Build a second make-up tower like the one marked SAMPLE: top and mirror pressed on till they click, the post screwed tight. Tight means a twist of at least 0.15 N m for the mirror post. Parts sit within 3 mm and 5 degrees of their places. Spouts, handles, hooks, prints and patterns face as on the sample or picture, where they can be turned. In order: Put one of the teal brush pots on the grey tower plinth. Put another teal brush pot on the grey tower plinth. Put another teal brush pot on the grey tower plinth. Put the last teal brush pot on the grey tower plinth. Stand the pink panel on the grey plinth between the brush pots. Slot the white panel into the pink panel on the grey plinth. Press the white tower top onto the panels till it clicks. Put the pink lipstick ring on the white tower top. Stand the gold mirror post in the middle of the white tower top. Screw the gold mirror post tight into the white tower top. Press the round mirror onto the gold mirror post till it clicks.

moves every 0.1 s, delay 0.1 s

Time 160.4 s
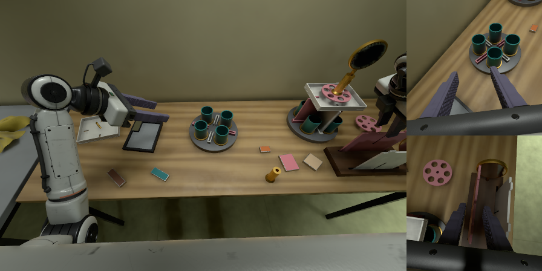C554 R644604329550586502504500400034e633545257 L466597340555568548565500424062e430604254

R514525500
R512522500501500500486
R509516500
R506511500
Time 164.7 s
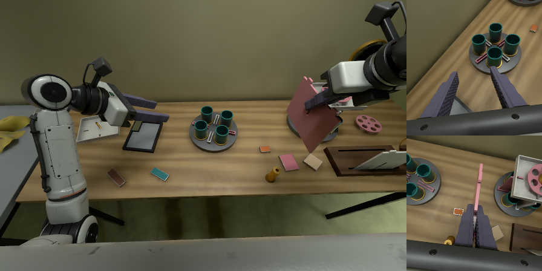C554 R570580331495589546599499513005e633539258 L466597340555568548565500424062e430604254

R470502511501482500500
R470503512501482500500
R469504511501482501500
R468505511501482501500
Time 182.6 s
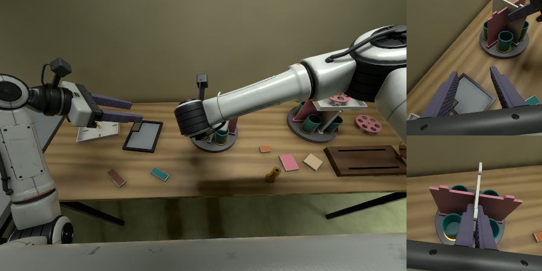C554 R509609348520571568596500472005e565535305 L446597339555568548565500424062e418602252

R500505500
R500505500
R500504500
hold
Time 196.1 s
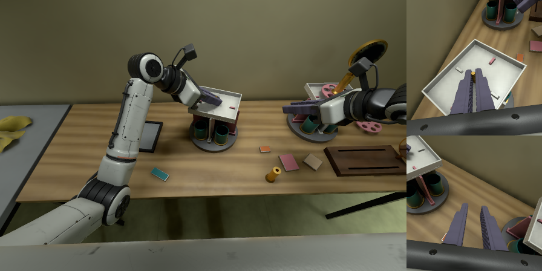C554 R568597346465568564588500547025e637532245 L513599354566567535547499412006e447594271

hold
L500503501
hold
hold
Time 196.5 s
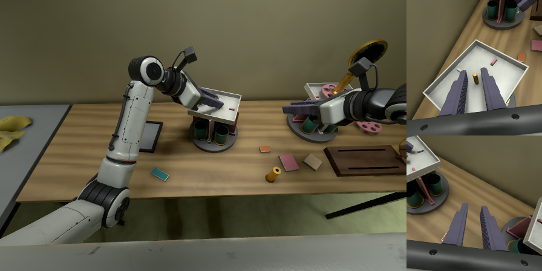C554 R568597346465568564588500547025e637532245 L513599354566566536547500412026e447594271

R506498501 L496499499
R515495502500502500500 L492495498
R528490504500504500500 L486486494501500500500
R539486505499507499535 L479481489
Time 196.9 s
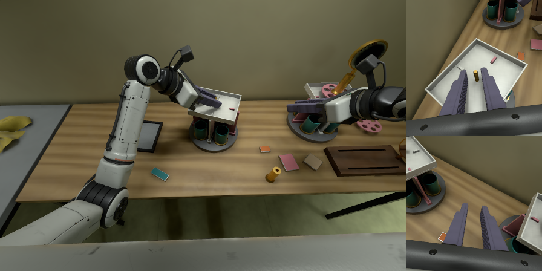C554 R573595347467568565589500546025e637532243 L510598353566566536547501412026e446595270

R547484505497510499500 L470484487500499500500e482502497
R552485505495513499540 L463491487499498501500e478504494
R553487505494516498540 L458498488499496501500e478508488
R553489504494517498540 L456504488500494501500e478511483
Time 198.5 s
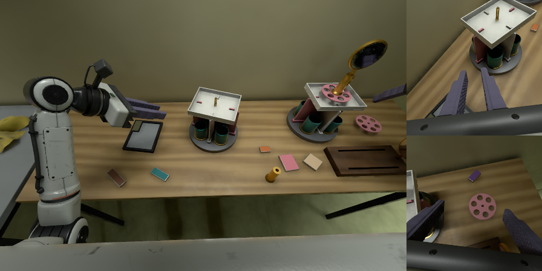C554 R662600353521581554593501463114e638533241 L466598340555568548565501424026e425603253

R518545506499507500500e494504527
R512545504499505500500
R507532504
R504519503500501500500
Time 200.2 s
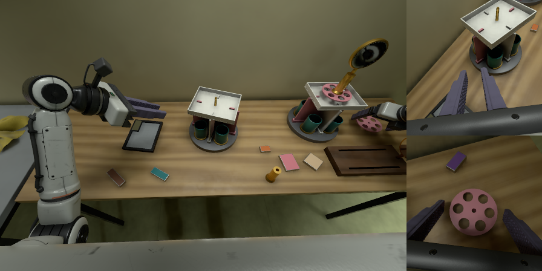C554 R674635363526582551589500454114e626544269 L466597340555568548565501424026e425603254

R502505503
hold
hold
R500499500500501500480
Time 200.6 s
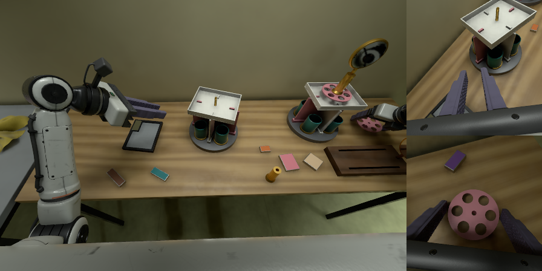C554 R675637365526582551589500454104e623548272 L466597340555568548565501424026e425603254

hold
hold
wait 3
R500494500
R500486500
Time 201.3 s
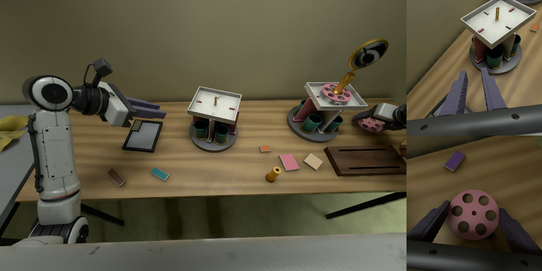C554 R675637365527582551588500453093e623548272 L466597340555568548565501424026e425603254

R496475498
R491466495499501500500
R486459492499501501500
R482456490499501501500
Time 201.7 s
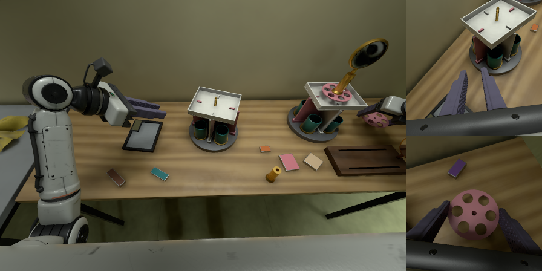C554 R673626364527582550588499453093e628539267 L466597340555568548565501424026e425603254

R480455489498501501500
R479454489498501501500
R477455490499501501500
R475457489499501501500
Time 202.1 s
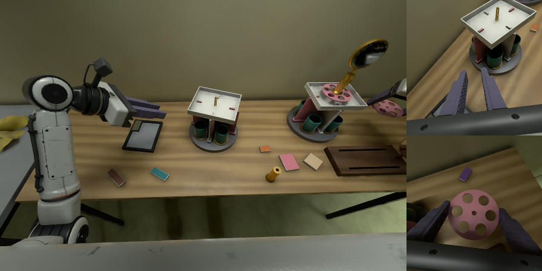C554 R665606359527583548587500451093e634530255 L466597340555568548565501424026e425603254

R471459489499499501500
R466463489499498501500
R461468489499497501500
R458472489499495501500
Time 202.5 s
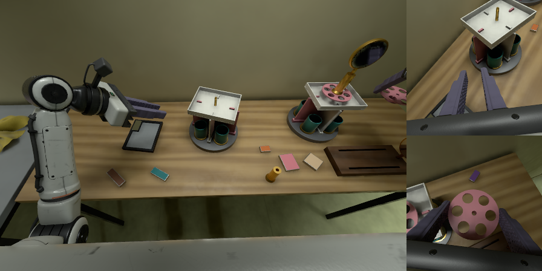C554 R652588354527584548588500452093e636529246 L466597340555568548565501424026e425603254

R455477489499493501500
R452482489499492500500
R450486490499492500500
R449490491500491501500
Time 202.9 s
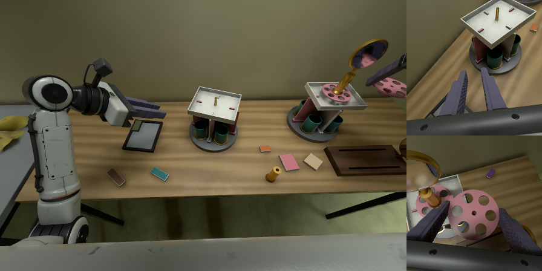C554 R633578349522584550592500460093e637529243 L466597340555568548565501424026e425603254

R448492492500490501500
R448494492500491500500
R447494494500491500500
R447495496500491500500e496486514
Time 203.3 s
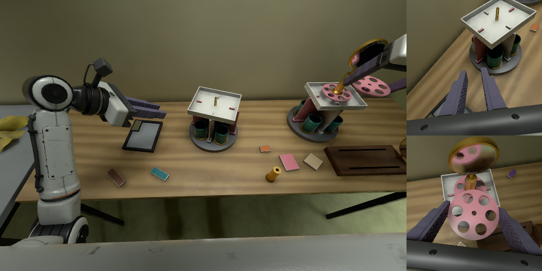C554 R610574345516583553596500472093e637528244 L466597340555568548565501424026e425603254

R447496497500491501500
R447496498501491501500
R447498499500491500500
R448497501500491500500
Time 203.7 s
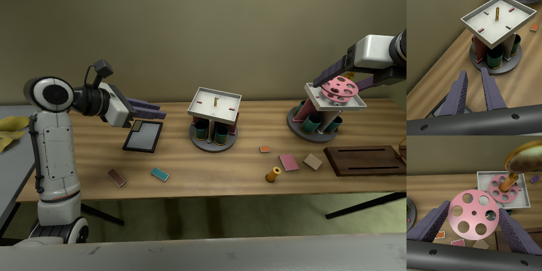C554 R587572343508583555599500485093e634523252 L466597340555568548565501424026e425603253

R448498502501491501500
R447499503501492501500e481484530
R448500504500492500500e477482532
R448500506500492500500e474485532
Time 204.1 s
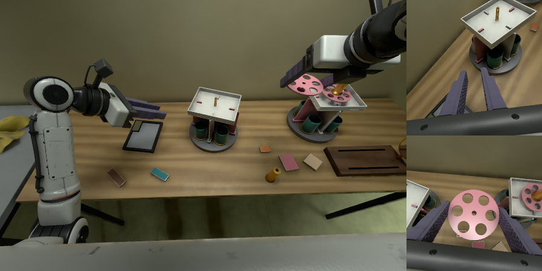C554 R563572343501583556600500498093e626516266 L466597340555568548565501424026e425603253

R448502506500492501500e472489531
R448503507501492501500e469492531
R449506509501492501500e468493529
R450510510501493500500e466497529
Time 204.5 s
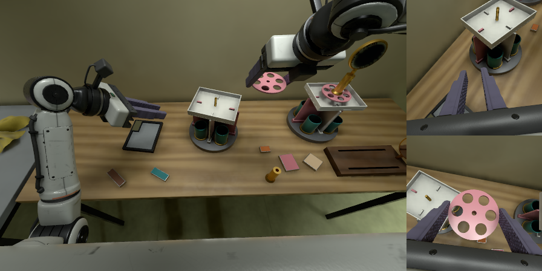C554 R540572346494582556600500510093e613510280 L466597340555568548565501424026e425603253

R452514512501494500500e465503528
R455518514500494500500e465506525
R462522514500495501500e469510521
R470524513501496501500e474513517
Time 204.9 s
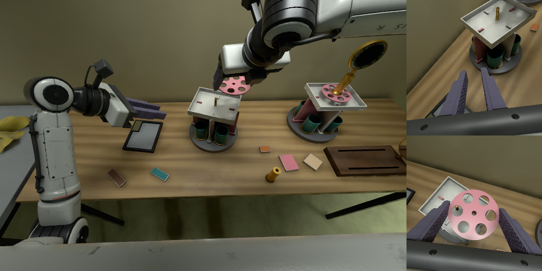C554 R519578351489583555598500520093e597510293 L466597340555568548565501424026e425603253

R482521508e485510510
R493515503e493508505
R499506501
R501502500
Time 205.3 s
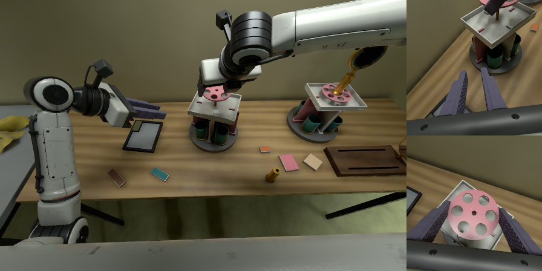C554 R509587354487582556597500523093e589515298 L466598340555568548565501424026e425603253

hold
hold
R500503500500499499500
R500505500
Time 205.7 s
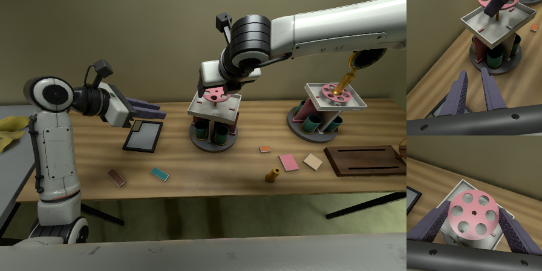C554 R509588354487582556597500523093e589515298 L466597340555568548565501424026e425603253

R500507500
R500508500
R500510500
R500512500
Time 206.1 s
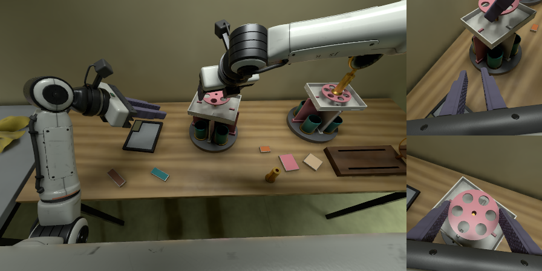C554 R509591354487582556597499524093e589517298 L466597340555568548565501424026e425603253

R500513499
R500513499
R500510500
R500507500
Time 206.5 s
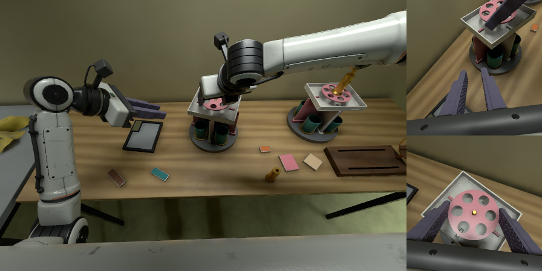C554 R509597354487582556597500524093e588520299 L466597340555568548565501424026e425603253

R500503500
hold
R501501500
hold
R501501500500500500510
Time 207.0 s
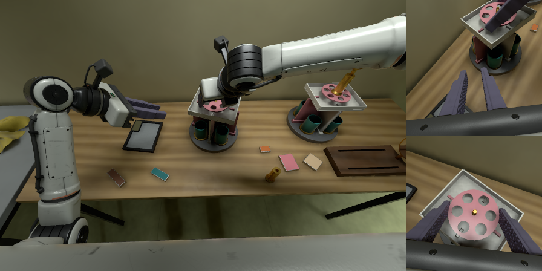C554 R509598354486582556597500524093e588521299 L466597340555568548565501424026e425603253

R500501500
hold
hold
hold
hold
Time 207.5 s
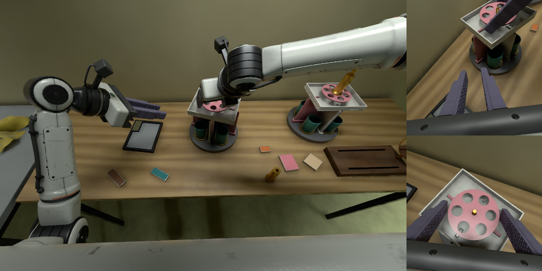C554 R509599354487582556597500524103e588521299 L466597340555568548565501424026e425603253

hold
hold
hold
R499500500
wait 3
R501495496
R502488491
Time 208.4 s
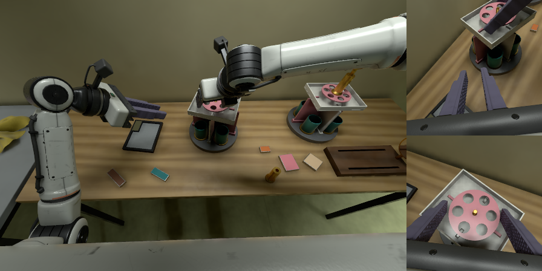C554 R509599354487582556597500524103e588521299 L466597340555568548565501424026e425603253

R504478485499499500500e509484493
R507472480498496499500e514479489
R513477480496491498500
R518486482493486498492
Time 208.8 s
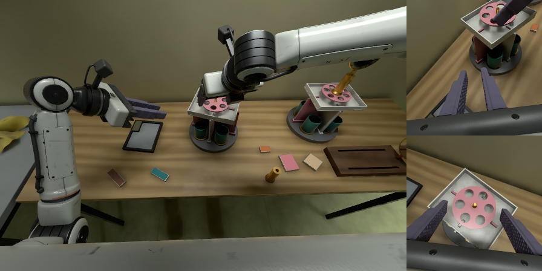C554 R511590348485583554596499527103e592515296 L466597340555568548565501424026e425603253

R523494484493483498500
R527499484495482498474
R532502483498482499500
R536504481500482501460
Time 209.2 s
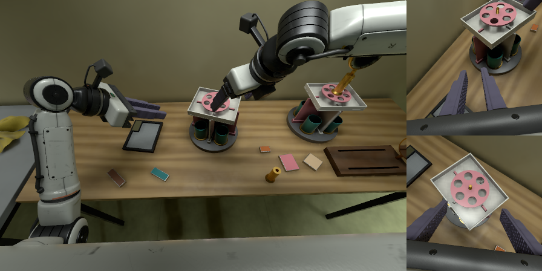C554 R521586340476587542587500549103e607515287 L466597340555568548565501424026e425603253

R536509478501482503472
R534513475502482504500
R531519472502482505500
R529525470501482505500
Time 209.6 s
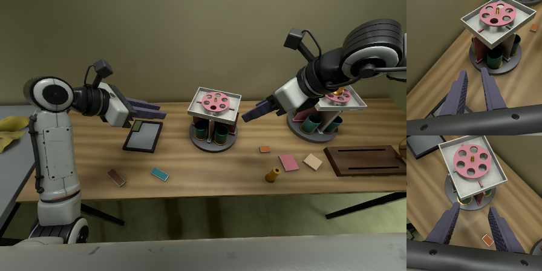C554 R537590331462585536571502571056e626523269 L466597340555568548565501424026e425603253

R528529468501482504500
R528531467501483502500
R529531468501483500500
R530531469502483500500
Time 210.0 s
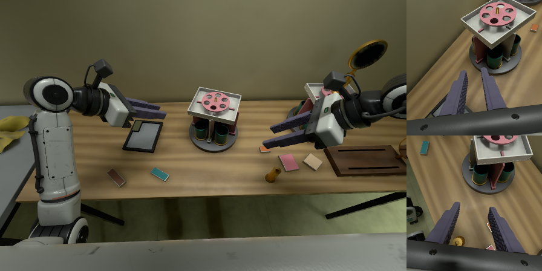C554 R550602317448582525549504587056e636533247 L466597340555568548565501424026e425603253

R530530471502484499500
R528527475502486498500
R520519481501490499500
R512512489501494499500
